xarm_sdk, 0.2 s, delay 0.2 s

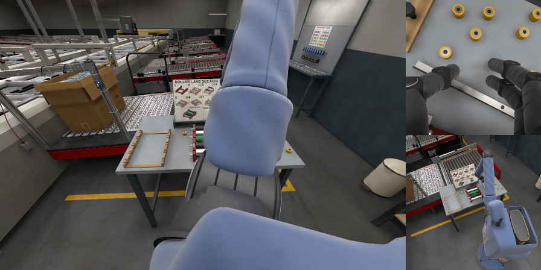R 11 -942 113, -42 -24 -88, -60 80 7, 42, tips 0 -33 176, 15 32 178, -15 32 178. Base. Head -74 37. Camera 76 -93 653, 22 -77 -60, -96 -28 0
arm.set_servo_cartesian([10.6, -941.7, 113.4, 175.3, -28.4, -140.8])
arm.set_gripper_position(237)
arm.move_thumb(0.0, -33.3, 176.4)
arm.move_index(15.2, 31.6, 177.8)
arm.move_middle(-15.2, 31.7, 178.0)
base.move(0.0, 0.0, 0.0)
head.move(-73.8, 36.7)

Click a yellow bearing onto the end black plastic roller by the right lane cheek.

arm.set_servo_cartesian([-100.6, -992.4, 107.3, 166.1, -41.6, -128.1])
arm.set_gripper_position(236)
arm.move_thumb(0.0, -33.0, 176.6)
arm.move_index(15.2, 31.7, 177.7)
arm.move_middle(-15.2, 31.4, 178.0)
base.move(-0.1, 0.0, 0.0)
